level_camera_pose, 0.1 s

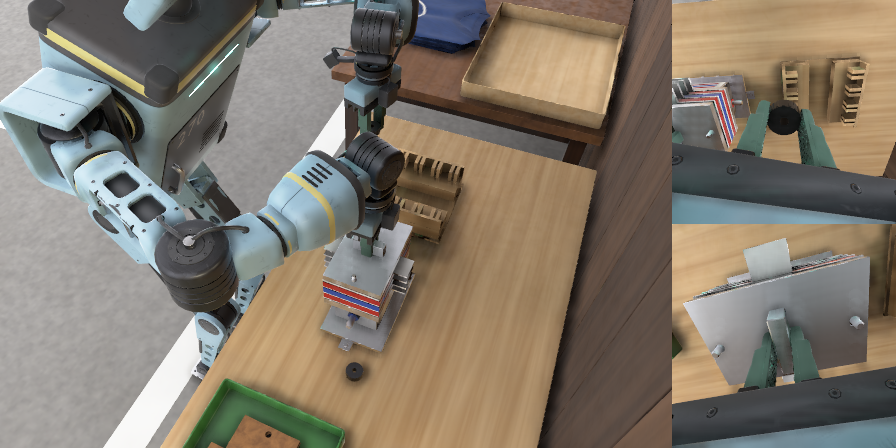R 44 817 636, -1 100 -1, 41 1 91, 16. L 55 733 861, 1 100 0, 65 0 76, 30. Base. Camera 1005, -2 77 64, 100 2 0
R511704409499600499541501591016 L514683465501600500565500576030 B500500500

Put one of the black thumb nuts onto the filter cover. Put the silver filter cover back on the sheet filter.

R511705409499600499541501591040 L514683465501600500565500576012
